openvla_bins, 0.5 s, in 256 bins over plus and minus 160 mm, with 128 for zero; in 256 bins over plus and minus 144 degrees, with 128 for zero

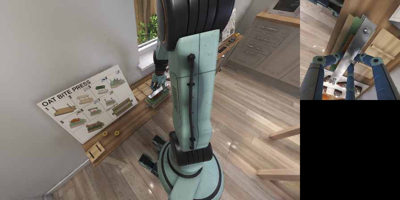R 58 -74 720, 1 59 81, -68 -59 44, 25, tips 0 -27 147, 15 10 144, -14 10 144. Base. Camera 628, 0 -59 -81

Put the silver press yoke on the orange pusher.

128 123 120 128 128 128 81 128 111 132 138 136 130 116 136 130 128 128 128
